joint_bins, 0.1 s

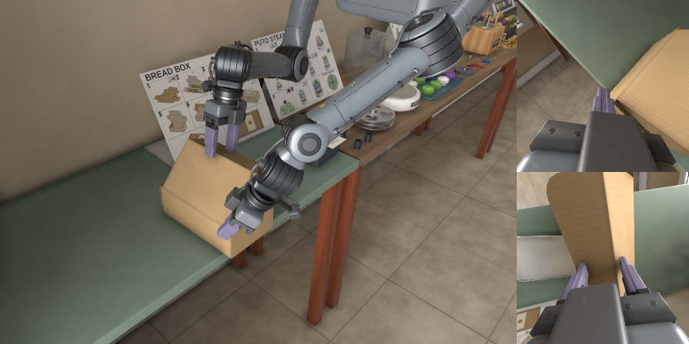R joints 21 -8 -10 90 -30 -102 -52, 556 -90 986, 21 0 -98, 98 5 21, 60. L joints 75 11 -119 40 -24 25 87, 691 76 906, 26 -48 -84, -79 -60 10, 0. Torso joints 543. Camera 1133 603 1520, -59 -58 -56, -70 71 1

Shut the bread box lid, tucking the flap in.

128 128 128 128 128 128 128 163 119 111 123 101 130 137 130 0 128
